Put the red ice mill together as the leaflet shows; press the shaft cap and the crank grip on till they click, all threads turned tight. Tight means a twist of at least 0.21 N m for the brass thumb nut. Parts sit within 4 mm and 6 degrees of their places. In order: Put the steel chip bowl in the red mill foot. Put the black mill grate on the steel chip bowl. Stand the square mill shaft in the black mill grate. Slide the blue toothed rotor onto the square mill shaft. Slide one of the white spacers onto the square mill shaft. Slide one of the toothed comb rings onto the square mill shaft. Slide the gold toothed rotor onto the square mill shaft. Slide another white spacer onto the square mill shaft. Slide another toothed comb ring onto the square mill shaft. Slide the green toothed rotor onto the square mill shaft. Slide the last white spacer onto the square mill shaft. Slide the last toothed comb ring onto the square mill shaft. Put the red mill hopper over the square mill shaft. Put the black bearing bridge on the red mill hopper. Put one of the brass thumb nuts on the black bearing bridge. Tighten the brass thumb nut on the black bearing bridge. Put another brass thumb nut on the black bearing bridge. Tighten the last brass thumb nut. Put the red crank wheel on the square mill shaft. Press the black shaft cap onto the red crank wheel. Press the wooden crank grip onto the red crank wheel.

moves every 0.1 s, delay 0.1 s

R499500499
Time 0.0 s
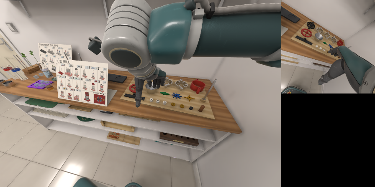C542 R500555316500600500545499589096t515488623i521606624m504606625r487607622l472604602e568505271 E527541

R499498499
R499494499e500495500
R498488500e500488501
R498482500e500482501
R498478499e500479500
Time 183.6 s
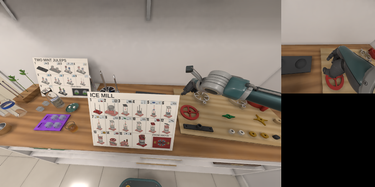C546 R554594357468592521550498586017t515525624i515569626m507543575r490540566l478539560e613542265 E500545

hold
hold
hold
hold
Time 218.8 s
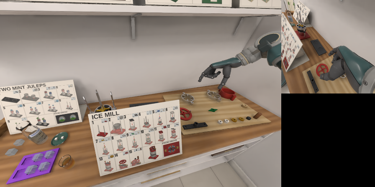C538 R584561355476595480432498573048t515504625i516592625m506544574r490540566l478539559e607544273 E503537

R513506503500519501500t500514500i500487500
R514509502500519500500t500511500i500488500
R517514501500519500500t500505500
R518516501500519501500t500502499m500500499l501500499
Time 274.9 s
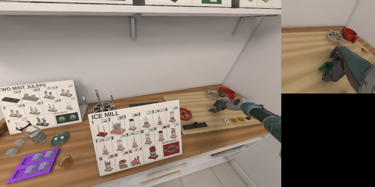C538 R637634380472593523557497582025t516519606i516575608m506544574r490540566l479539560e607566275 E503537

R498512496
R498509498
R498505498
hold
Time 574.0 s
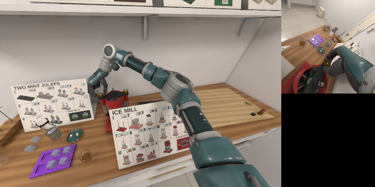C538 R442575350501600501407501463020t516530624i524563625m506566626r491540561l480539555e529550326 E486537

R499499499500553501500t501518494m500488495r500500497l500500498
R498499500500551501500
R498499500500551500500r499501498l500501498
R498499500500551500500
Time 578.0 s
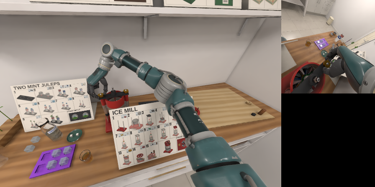C538 R442575350500600500425500434025t515526624i524566625m507567626r490540566l478539559e523550325 E486537

Rt500501500i500495500m499500500
Rt501502500i500499500m499497499
R500500499501501499500t502517495i499493497m499490496r500501498l501500499
R500500499501503499500t503527490i498488495m500485493r500500497l501500497
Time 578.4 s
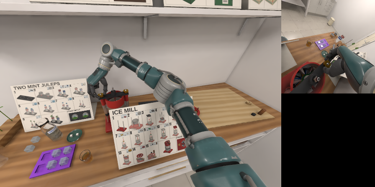C538 R442575350500600501425500434023t515527624i524563626m506567626r490540566l478539559e522550325 E486537

R500499499500509500500m500485494
R499499499500519500500t503527489i497487495m499484493r500500497l501500497
R499499499500532500500t504530487i497486495m499482492r500500497e530499503
R499499499501542500500t504533485i497484494m499480491l501501498
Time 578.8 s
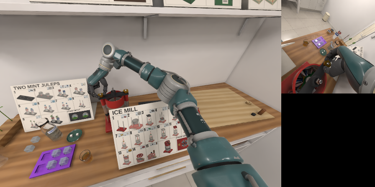C538 R442575350501600501414501449019t515530624i524562625m506566625r490540563l479539556e526550325 E486537

R499499500501546500500t504534485r500500497l500500498
R498498500500547500500l500500498e529484497
R498498501500547501500t505533485r500501497l500500498
R498499501501544501500
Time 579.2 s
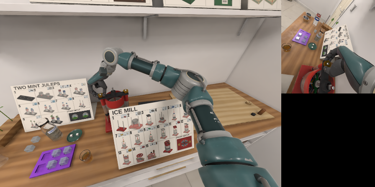C538 R441575349501600500400501509019t514530624i524561625m507566625r490540559l479540553e539547325 E486537

R499499501501534501500
R499498501501523500500t507534485r500501498l500501499e500485497
R500498502501512500500
hold
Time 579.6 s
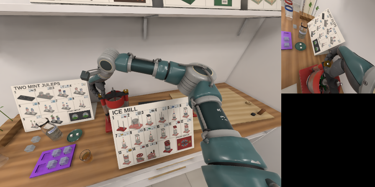C538 R441575350500600501413500549019t512530624i524561624m507566626r490541557l478541552e543539324 E486537

Rt509535484r500501499l500501499
hold
R500498502500503500500
R500499501500509500500
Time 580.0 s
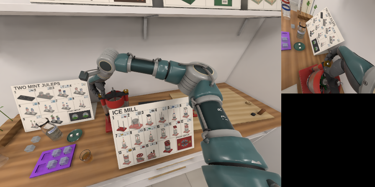C538 R441575350500600501413499550019t513530624i524561624m507566626r490542556l478542551e543539324 E486537

R500499501501514500500
R500498502501517499500
R500498502500518499500
R500499502500518500500t510535484m498479490r499501500
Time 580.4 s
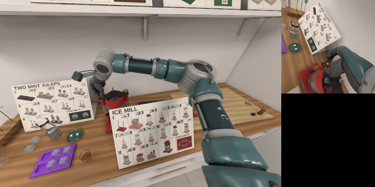C538 R441575350500600501424500565019t512530624i524560624m508566626r490542556l478542551e542536324 E486537

R500499502501516500500e493488497
R500498502501510500500
hold
hold
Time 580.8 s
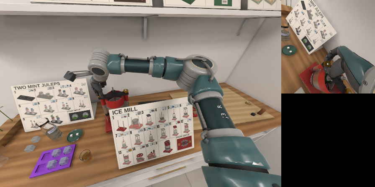C538 R441575350500600501435499576019t512529624i524560624m508566625r489543556l478542551e539533323 E486537

R501499501501508500500
R501499501501514500500t511536483
R500499502500517499500
R500499502500516499500
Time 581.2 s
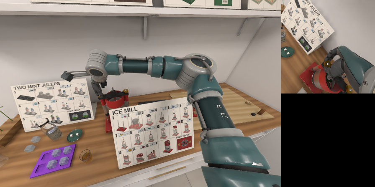C538 R441575350499600501444499583019t512530624i524560624m508566625r489543556l478542551e538532322 E486537

R501499501500512500500t512536483
R501499501501506500500
hold
hold
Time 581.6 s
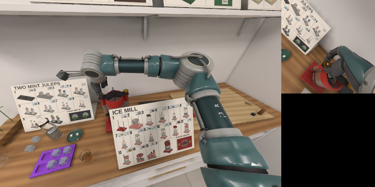C538 R441575350500600501454499589019t512529624i524560624m508566625r489543556l478542551e536530322 E486537

R501499501500509500500t513536483
R501498501500516500500
R501498501500513499500
hold
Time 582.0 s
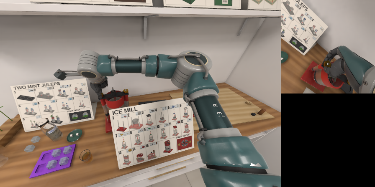C538 R441575350500600501465499594019t512529624i524560624m508566626r489543556l478542551e534529322 E486537

R501499500501503500500t514536483m497478490
R501499500501502500500
hold
hold
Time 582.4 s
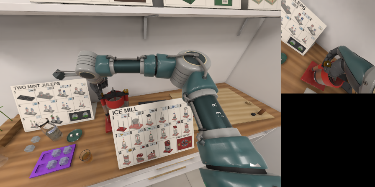C538 R441575350500600501467499594019t513529624i524560624m508566626r489543556l478542551e532529321 E486537

Rt511528489i497490496m498483493
Rt504510498i499496499m499494498
Rt499500500i500501500m500501500
Rt500499500
Rt500499500i500502500m500502500
R501499500t501499500i500502500m500502500
Rt501495500i500506500m500505500r500499501l500499501
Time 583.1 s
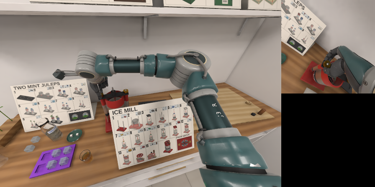C538 R441575350500600501468499595025t513526624i525563625m508569626r489543556l478542551e532529321 E486537

Rt501491499i500511500m500507499r500498504
Rt501492499i499512500m499504499r500499504l501498505
Rt501497500i499506500r500499507l501499504
R499498498l501498504
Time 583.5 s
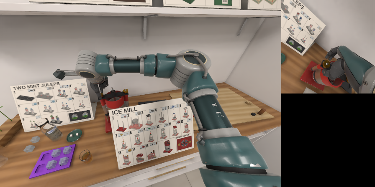C538 R441575350500600501468499595042t514518624i524575625m507575625r490541560l478540554e532529321 E486537

R499489498r500499505l501499504
R499480498r500500502l500500504
R499474498r500500502
R499475498e498488495
